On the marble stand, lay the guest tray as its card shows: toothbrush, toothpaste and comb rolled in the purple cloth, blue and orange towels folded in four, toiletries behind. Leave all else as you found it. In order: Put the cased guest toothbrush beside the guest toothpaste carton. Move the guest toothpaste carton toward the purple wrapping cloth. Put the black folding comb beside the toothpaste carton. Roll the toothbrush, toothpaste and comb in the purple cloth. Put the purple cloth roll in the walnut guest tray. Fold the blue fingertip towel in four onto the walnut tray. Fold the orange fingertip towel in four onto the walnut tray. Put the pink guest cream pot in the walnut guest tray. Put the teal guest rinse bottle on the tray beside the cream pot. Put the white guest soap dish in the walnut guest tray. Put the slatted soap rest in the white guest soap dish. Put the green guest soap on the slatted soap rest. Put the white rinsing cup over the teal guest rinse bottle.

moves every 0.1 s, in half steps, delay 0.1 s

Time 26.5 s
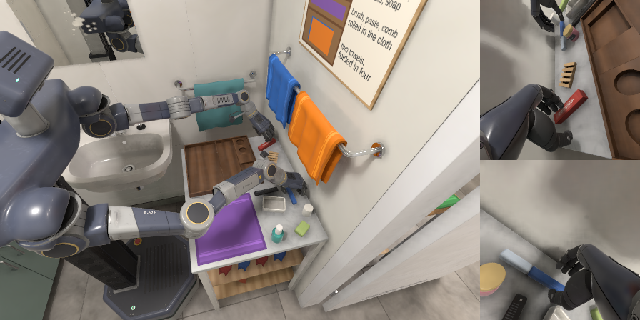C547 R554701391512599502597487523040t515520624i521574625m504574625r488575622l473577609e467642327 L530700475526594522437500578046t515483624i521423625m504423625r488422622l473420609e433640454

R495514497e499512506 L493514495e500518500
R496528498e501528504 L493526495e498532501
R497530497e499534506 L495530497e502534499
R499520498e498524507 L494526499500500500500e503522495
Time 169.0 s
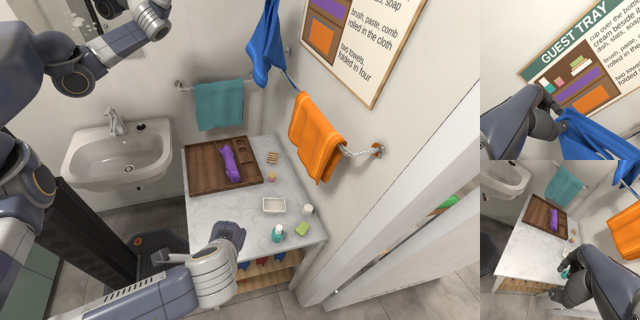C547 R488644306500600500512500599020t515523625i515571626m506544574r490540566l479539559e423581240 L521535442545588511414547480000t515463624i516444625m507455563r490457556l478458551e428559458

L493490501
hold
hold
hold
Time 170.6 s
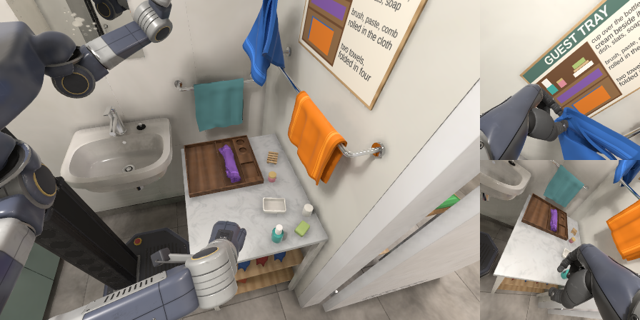C547 R488643306500600500512500599020t515523625i515571626m506544574r490540566l479539559e423584239 L520534442545588511414547480000t515463624i516444625m507455563r490457556l478458551e429559457

Re499580508
Re501580514
Re504580520
Re507580528
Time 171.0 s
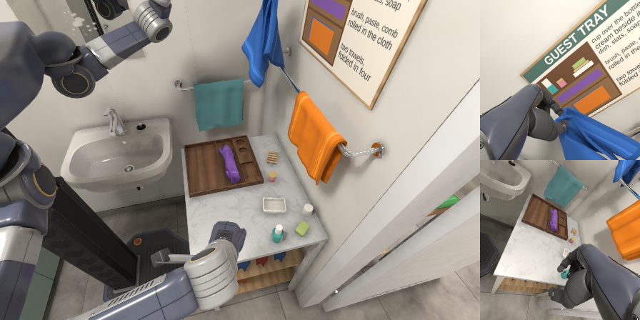C547 R488643306500600501512499599020t515523625i515571626m506544574r490540566l479539559e421602242 L520534442545588511414547480000t515463624i516444625m507455563r490457556l478458551e429559457

Re509576534
Re510572538
Rt500501500e513568541
R498498504498502501500t500492500i500508500e514548533 L493498501
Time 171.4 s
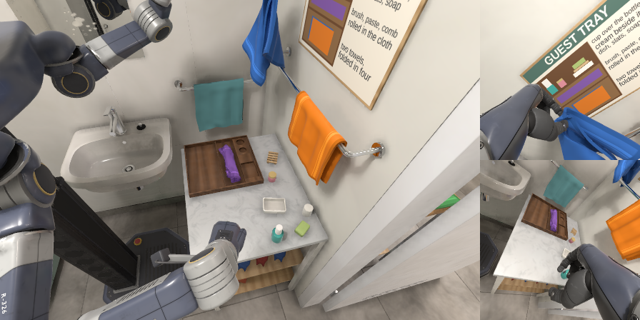C547 R488643306500600501512499599020t515523625i515571626m506544574r490540566l479539559e422618250 L520534442545588511414547480000t515463624i516444625m507455563r490457556l478458551e429559457

R500494510498508504500t500484500i500516500e514518517 L487494497
R503488516499514506500t500477500i500522500 L481490495498500501500
R504484520502520509500 L474490493498500504500e510502490
R504482525502524512500 L468490490e511504488
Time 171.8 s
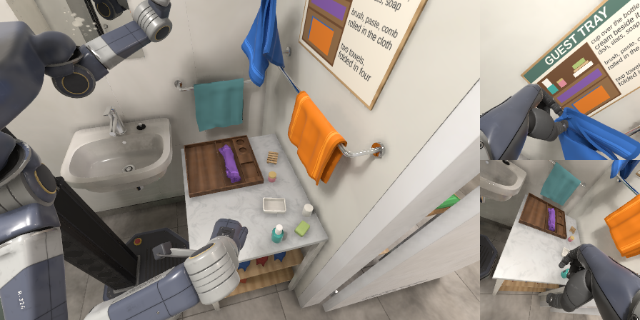C547 R489642308497600501520500598047t515505625i515590626m506544574r490540566l479539559e425621252 L518532441545589511414546479000t515463624i516444625m507455563r490457556l478458551e429559457

R507480528503526513500 L467492485499500506500
R508476532506528513500 L465494485499500506500
R506474533506528513500 L463494483499500506500e511502488
R505472532506528513500 L462496485498500507500e513504487
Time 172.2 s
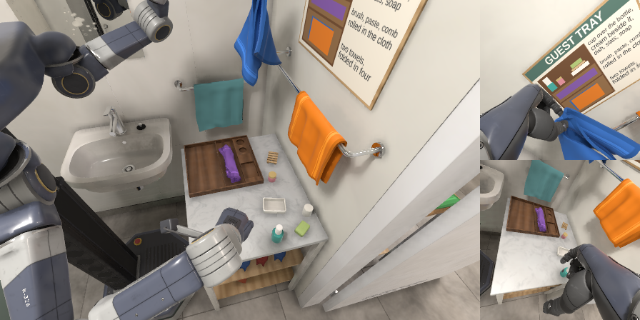C547 R490638315487599505539500592055t515499625i515594626m506544574r490540566l479539559e429619253 L511531438541590510412543479000t515463624i516444625m507455563r490457556l478458551e430559456

R507470531508526514500 L461502480498500510500e507500489
R506468533510524515500 L458506480498500510500e500498497
R506466533510524515500 L457506478499500508500
R506464533513524516500 L457510478499500508500
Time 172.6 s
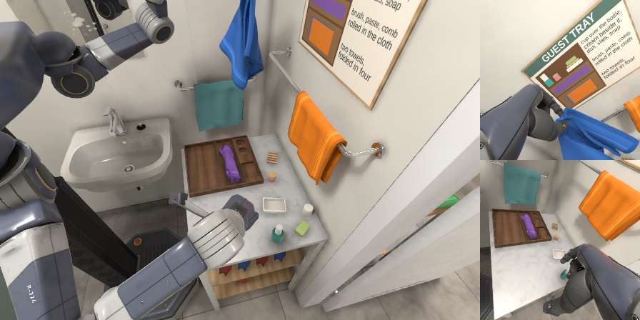C547 R492631322477596515556501583055t515499625i515594626m506544574r490540566l479539559e433616255 L502532433536593509410537479000t515463624i516444625m507455563r490457556l478458551e431559455

R506464533513524516500 L457514476498500510500
R506464536513524516500 L460516476498500510500
R505464535514524514500 L466518476498500510500e498498501
R502466534516524513500 L472520479498500510500e495496504
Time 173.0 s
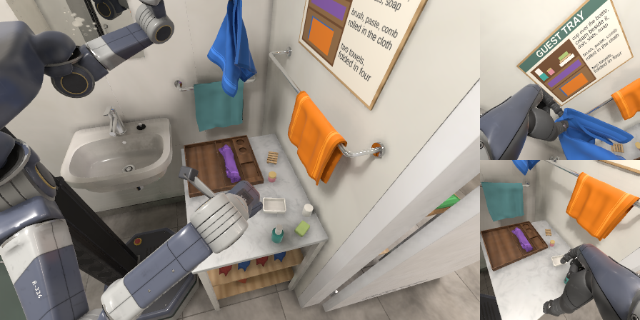C547 R493623330470591528570501571055t515499625i515594626m506544574r490540566l479539559e437615256 L494536428530595508407531478000t515463624i516444625m507455563r490457556l478458551e431559455

R500468536517524512500e505498503 L478520482498500510500
R502470537516524510500 L482520481498502510500
R500472536516526510500 L485524481498502507500e503508500
R499474537518526509500 L487532484498500507500e495506509
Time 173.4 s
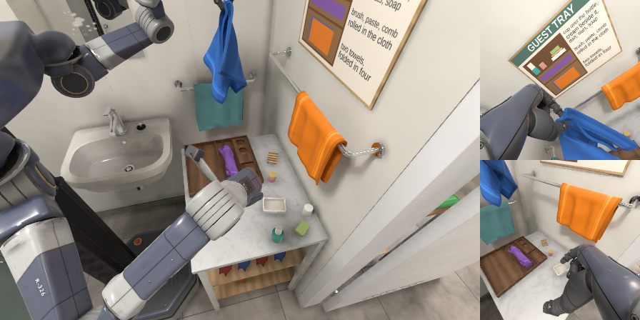C547 R494616338469584544582501557055t515499625i515594626m506544574r490540566l479539559e438615257 L490540423523597506405524478000t515463624i517444625m507455563r490457556l478458551e431560455

R497474538518524509500 L489534486498500507500e490502513
R496476539519524508500 L490536485498500507500e490500513
R496476539519526508500 L492540483498500507500t501489496e490506516
R496478537519524508500 L493542485498500507500e488504517
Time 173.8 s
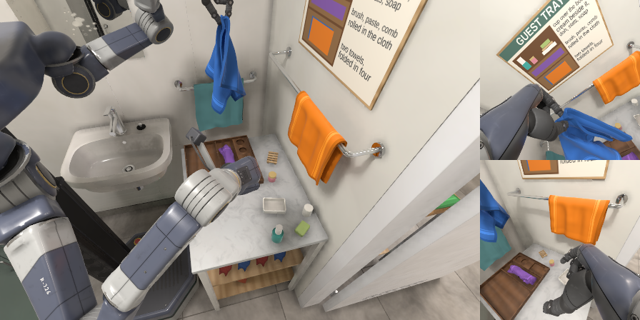C547 R494610347473575561592500540055t515499625i515594626m506544574r490540566l479539559e438618259 L488549420518598505404519477000t515463624i517444625m507455563r490457556l478458551e428561458

R495482535516522507500 L496540488498500507500e487502516
R494486528514518504500 L498534491e487498513
R495488522511514501500 L497526493500500503500e492500509
R496492514507508502500 L496514495e495502507
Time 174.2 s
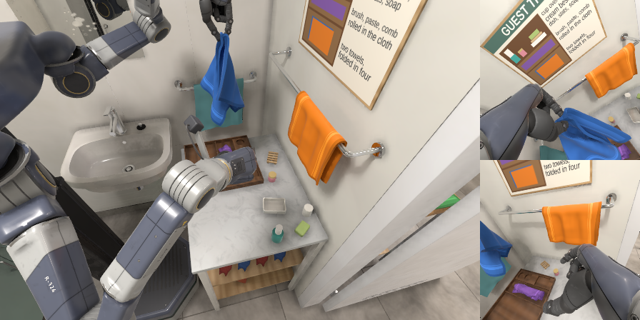C547 R494607354481566573597500526055t515499625i515594626m506544574r490540566l479539559e438620261 L488557417514599504404515477000t515463624i517445625m507455563r490457556l478458551e426561462

hold
hold
hold
hold
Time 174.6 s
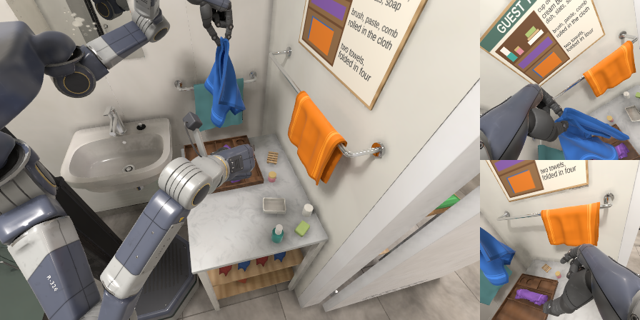C547 R494606356482564574597501524055t515499625i515594626m506544574r490540566l479539559e438620261 L488559416514599504404514477000t515463624i517445625m507455563r490457556l478458551e425561462

hold
L497498500
hold
hold
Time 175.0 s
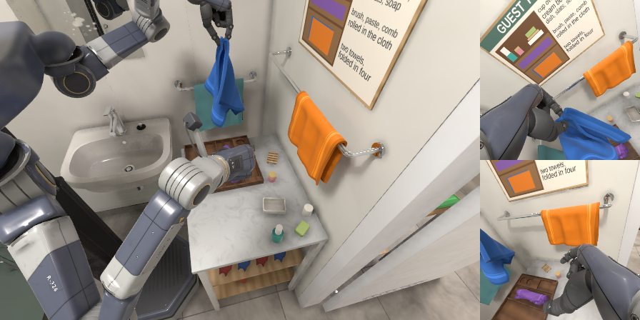C547 R494606356482564574597501524055t515499625i515594626m506544574r490540566l479539559e438620261 L488558416514599504404514477000t515463624i517445625m507455563r490457556l478458551e426561462

hold
hold
hold
hold
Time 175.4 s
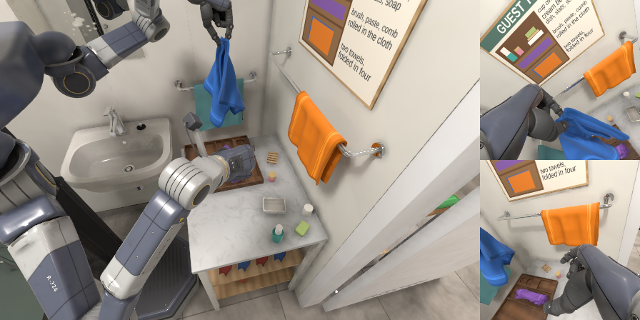C547 R494606356482564574597501524055t515499625i515594626m506544574r490540566l479539559e438620261 L488558416514599504404514477000t515463624i517445625m507455563r490457556l478458551e426561462

hold
hold
hold
hold
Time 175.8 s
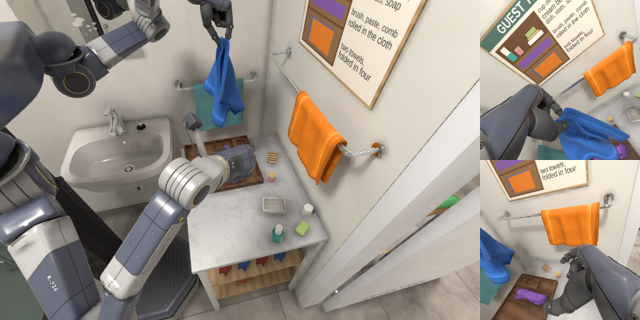C547 R494606356482564574597501524055t515499625i515594626m506544574r490540566l479539559e438620261 L488558416514599504404514477000t515463624i517445625m507455563r490457556l478458551e426561462

hold
hold
hold
hold
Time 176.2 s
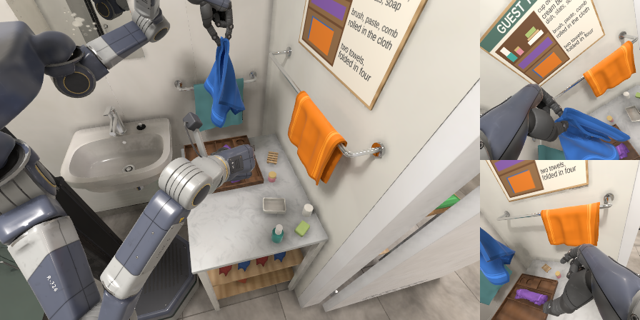C547 R494606356482564574597501524055t515499625i515594626m506544574r490540566l479539559e438620261 L488558416514599504404514477000t515463624i517445625m507455563r490457556l478458551e426561462

hold
hold
hold
hold
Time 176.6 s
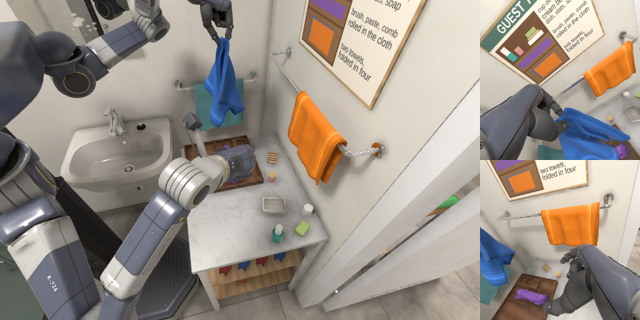C547 R494606356482564574597501524055t515499625i515594626m506544574r490540566l479539559e438620261 L488558416514599504404514477000t515463624i517445625m507455563r490457556l478458551e426561462

hold
hold
hold
hold
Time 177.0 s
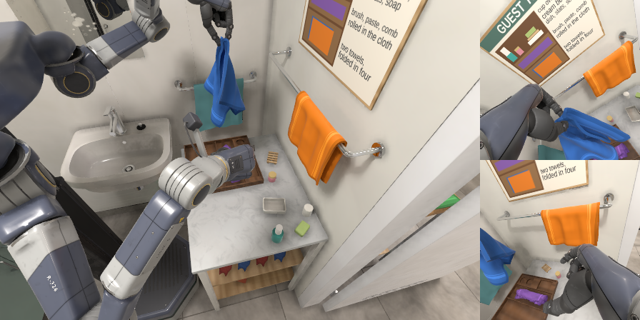C547 R494606356482564574597501524055t515499625i515594626m506544574r490540566l479539559e438620261 L488558416514599504404514477000t515463624i517445625m507455563r490457556l478458551e426561462

hold
hold
hold
hold
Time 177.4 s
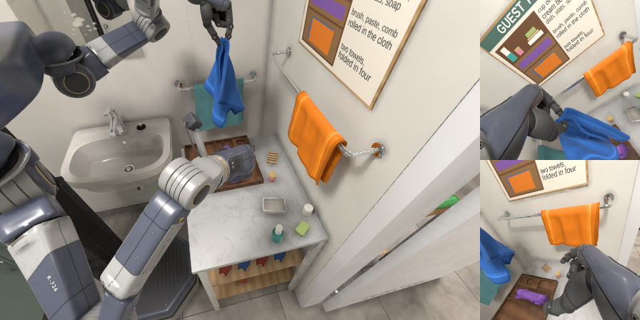C547 R494606356482564574597501524055t515499625i515594626m506544574r490540566l479539559e438620261 L488558416514599504404514477000t515463624i517445625m507455563r490457556l478458551e426561462

hold
hold
hold
hold
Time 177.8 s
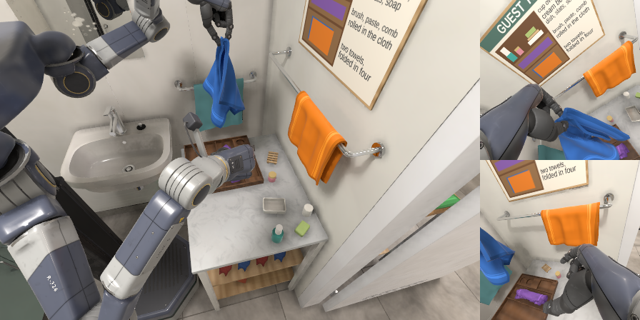C547 R494606356482564574597501524055t515499625i515594626m506544574r490540566l479539559e438620261 L488558416514599504404514477000t515463624i517445625m507455563r490457556l478458551e426561462

hold
hold
hold
hold
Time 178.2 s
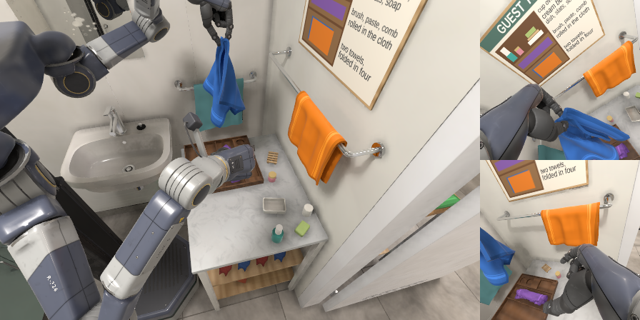C547 R494606356482564574597501524055t515499625i515594626m506544574r490540566l479539559e438620261 L488558416514599504404514477000t515463624i517445625m507455563r490457556l478458551e426561462

hold
hold
hold
hold
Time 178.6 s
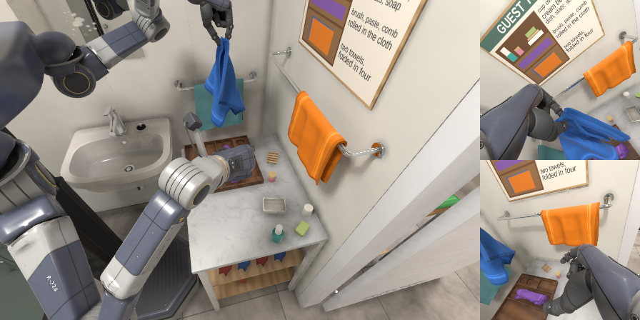C547 R494606356482564574597501524055t515499625i515594626m506544574r490540566l479539559e438620261 L488558416514599504404514477000t515463624i517445625m507455563r490457556l478458551e426561462

hold
hold
hold
hold
hold
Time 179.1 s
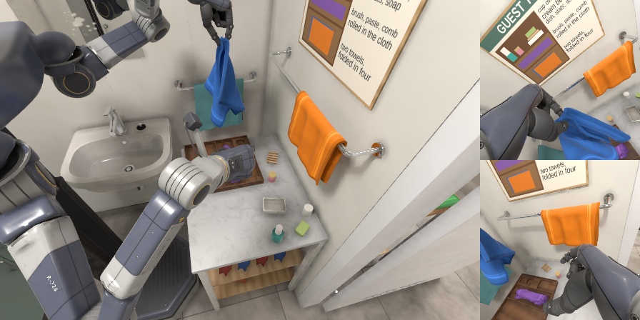C547 R494606356482564574597501524055t515499625i515594626m506544574r490540566l479539559e438620261 L488558416514599504404514477000t515463624i517445625m507455563r490457556l478458551e426561462

hold
hold
hold
hold
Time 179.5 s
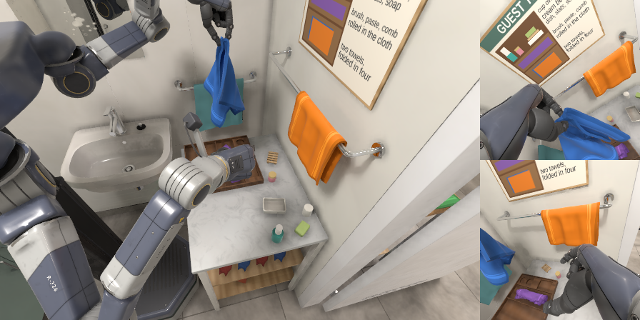C547 R494606356482564574597501524055t515499625i515594626m506544574r490540566l479539559e438620261 L488558416514599504404514477000t515463624i517445625m507455563r490457556l478458551e426561462

hold
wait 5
R497502503499496498500t500502500i500499500 L492504493500506500500
R498506504499490496500t500510500i500491500 L487512487500512500500
R499510506498484494500t500503500i500498500m500500499 L484518480500518500500e493514513
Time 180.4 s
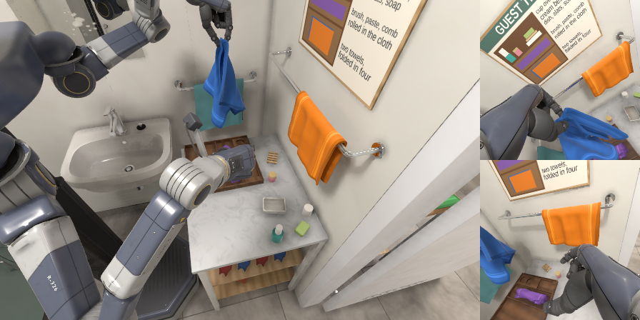C547 R494607356480565573596499527051t515502625i515591626m506544574r490540566l479539559e439621262 L487560415514599503403514481000t515463624i517445625m507455563r490457556l478458551e426562462

R499514508495478494500t500507500i500494500m500500497r500501498l500501498 L480524475500522500500e485506517
R499516511492474491500t500503500m499500500r500500501l500500501 L476530470500526500500e488516517
R499518511494470489500i500498500m500500501l500500501 L475534466498530501500
R499518511494470489500t500502500i500498500 L474534465498532501500
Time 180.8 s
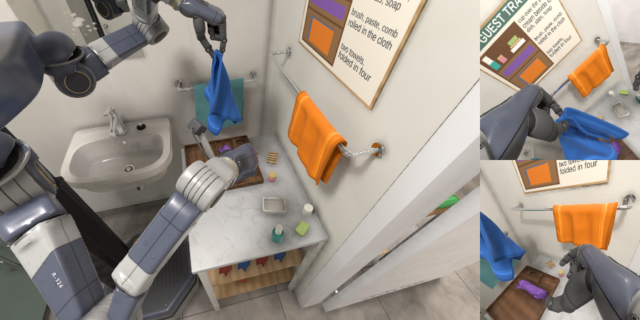C547 R494611358471569566589495545043t515508625i515586626m506544574r491540566l479539560e441621264 L482566408514599501401514501000t516463624i516445625m507455563r490457556l478458551e424566466

R499518511495470491500t500503500i500498500r499500500l500500499 L474534465500532500500
R499518511495470491500t500501500i500499500l500500499 L474534465500530500500
R499518511494470489500t500502500i500499500 L474534465500530500500
R498518510494470489500t500506500i500495500m500500498r500501498l500500499 L474534465498530501500
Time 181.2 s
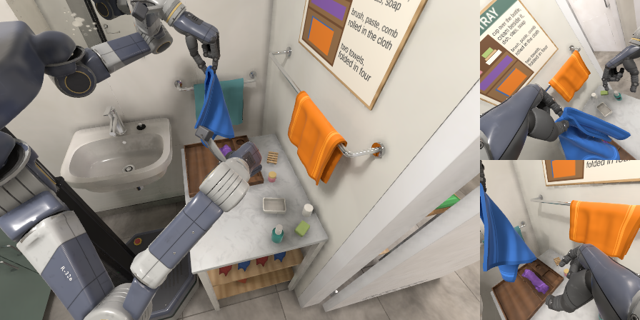C547 R494615360462574555576491565040t515509625i515585626m506544574r490540566l479539559e445620268 L478574400514599498404514524000t517463624i516445625m507455563r490457556l478458551e425575466

R499518511494470489500t500500499i500501500m500499500r500501500l500500501 L474534465498532501500
R499518511494470489500t500505500i500496500m500500499r500500499l500500499e527482517 L474534465500532500500e501538502
R499518511492472491500t500497500i500502500m500500501r500500501l500500501 L475534463500530500500e502534499
R496518511492472491500 L475534463500530500500e503540497
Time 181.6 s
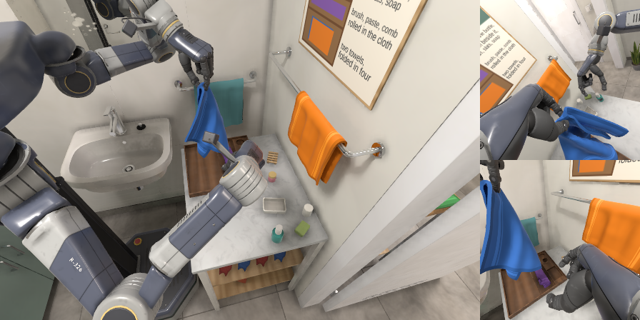C547 R494620362457580542559490580035t515513624i515582626m506544573r490540565l478539559e451617271 L473582392513599494412514545000t517463624i516445625m507455563r490457556l478458551e425583466

R496516511495470491500 L474534465500532500500e503540495
R499518511495470491500t500498500l501500500 L474534465500530500500
R497518513494470489500 L474534465498530501500
R497518513494470489500 L475536463498532501500
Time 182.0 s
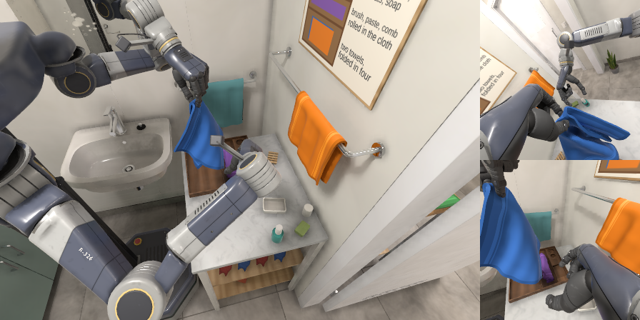C547 R494624364455585528538490592039t515510625i515584626m506544574r490540566l479539559e456614277 L467590384511599491425514564000t518463624i516445625m507455563r490457556l478458551e426591465

R497518513494470489500 L475534463500532500500e508548481
R496518511492470491500 L474534465500530500500e508546478
R496518511492472491500 L474534465500530500500
R496518511494472489500 L474534465500530500500
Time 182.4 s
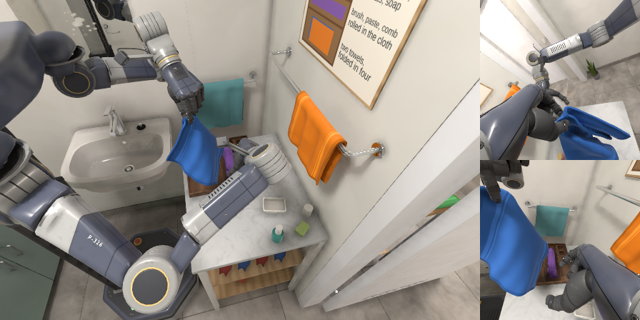C547 R494629366456589514516492598040t515509625i515584626m506544574r490540566l479539559e461611284 L462598376508599489442514580000t518463624i516445625m507455563r490457556l478458551e428600460

R496518511494470489500 L475534463499530498500
R496518511494470489500 L475534463500530500500
R496518511495470491500 L474534465500532500500
R496516511494472492500 L476532468498528501500
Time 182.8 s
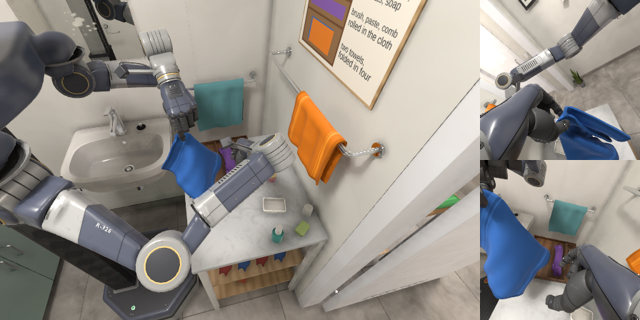C547 R494633367461592501492496600040t515509625i515584626m506544574r490540566l479539559e464608291 L457605368506599487462514592000t518463624i516445625m507455563r490457556l478458551e429607456

R495516509494476492500 L480528472500524500500
R495512507497482493500 L484520477500520500500
R497508505498488494500e508488517 L486514483500514500500
R497502503497494497500e505490509 L492508491
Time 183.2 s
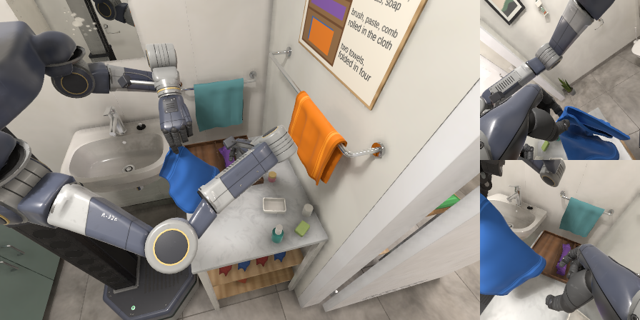C547 R494636369466594492478500598040t515509625i515584626m506544574r490540566l479539559e466605296 L454611363503599487476514596000t519463624i516445625m507455563r490457556l478458551e429611453

Re504494505 L496502498499502498500
hold
hold
hold
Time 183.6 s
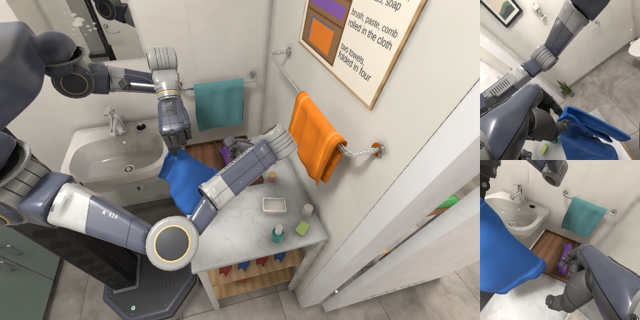C547 R494636369467594492477501597040t515509625i515584626m506544574r490540566l479539559e467605296 L454611362504599486477514596000t519463624i516445625m507455563r490457556l478458551e429611453

hold
hold
hold
hold
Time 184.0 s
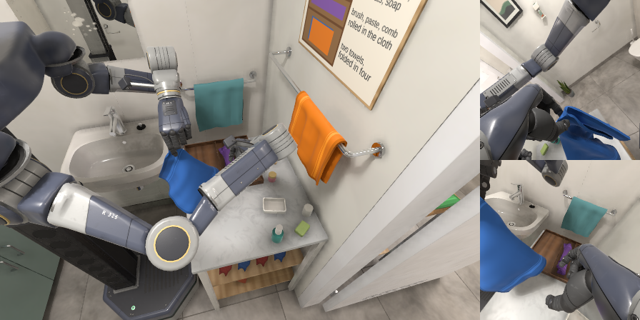C547 R494636369467594492477501597040t515509625i515584626m506544574r490540566l479539559e467605296 L454611363504599486477514596000t519463624i516445625m507455563r490457556l478458551e429611453

R494500499
hold
hold
hold
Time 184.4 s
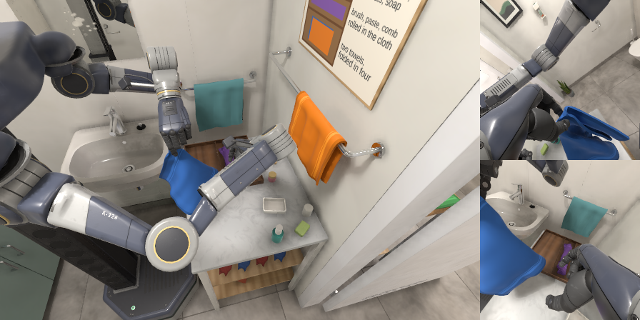C547 R494636369467594492477501597040t515509625i515584626m506544574r490540566l479539559e467605296 L454611363504599486477514596000t519463624i516445625m507455563r490457556l478458551e429611453

hold
hold
hold
hold
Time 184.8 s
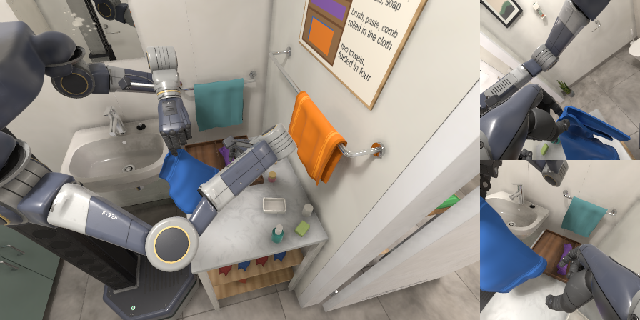C547 R494636369467594492477501597040t515509625i515584626m506544574r490540566l479539559e467605296 L454611363504599486477514596000t519463624i516445625m507455563r490457556l478458551e429611453

hold
hold
hold
hold
